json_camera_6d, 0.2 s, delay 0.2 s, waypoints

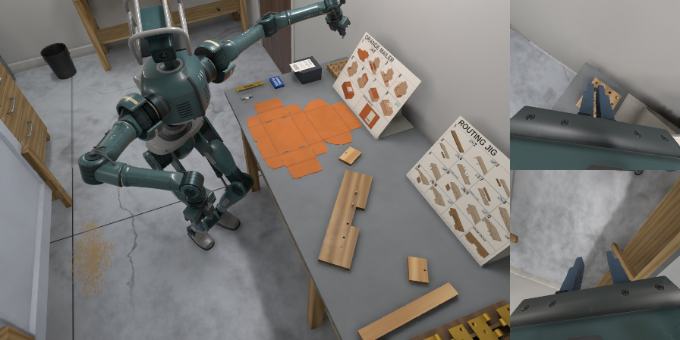R -167 175 1223, 8 65 76, 48 -69 54, 41. L 439 -687 1822, 45 29 85, 66 53 -53, 6. Base. Camera 1176, -8 -65 -76
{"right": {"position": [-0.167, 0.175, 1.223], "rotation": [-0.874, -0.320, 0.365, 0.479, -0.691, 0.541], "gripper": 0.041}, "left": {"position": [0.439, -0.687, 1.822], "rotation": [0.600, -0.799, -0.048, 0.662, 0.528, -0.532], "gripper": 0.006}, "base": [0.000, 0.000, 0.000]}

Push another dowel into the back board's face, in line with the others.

{"right": {"position": [-0.167, 0.176, 1.223], "rotation": [-0.874, -0.320, 0.365, 0.479, -0.692, 0.541], "gripper": 0.041}, "left": {"position": [0.439, -0.686, 1.822], "rotation": [0.599, -0.799, -0.045, 0.664, 0.528, -0.529], "gripper": 0.000}, "base": [0.044, -0.048, 0.075]}
